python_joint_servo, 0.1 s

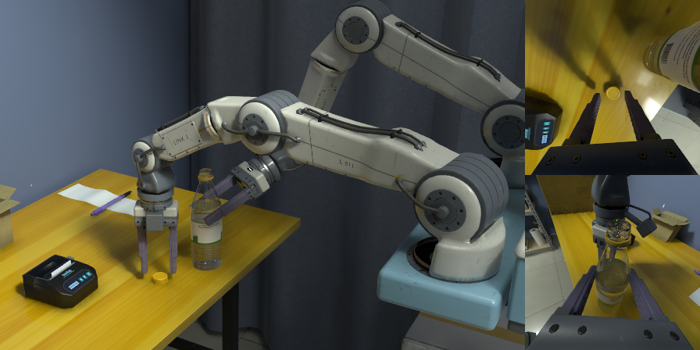R joints -1 58 103 114 54 19, 825 6 125, 49 75 -45, 84 -54 0, 58. L joints -8 77 44 0 59 127, 870 101 34, 0 0 -100, -87 -48 0, 45. Torso joints 706. Camera 63 1187 804, 43 -81 -39, -88 -48 2
right.servo_j([-0.020, 1.021, 1.792, 1.990, 0.946, 0.338])
right.gripper.move(0.058)
left.servo_j([-0.140, 1.344, 0.763, 0.003, 1.037, 2.216])
left.gripper.move(0.045)
torso.move(0.706)

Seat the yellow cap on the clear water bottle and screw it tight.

right.servo_j([-0.013, 1.023, 1.798, 1.988, 0.953, 0.330])
right.gripper.move(0.053)
left.servo_j([-0.143, 1.387, 0.733, 0.004, 1.022, 2.218])
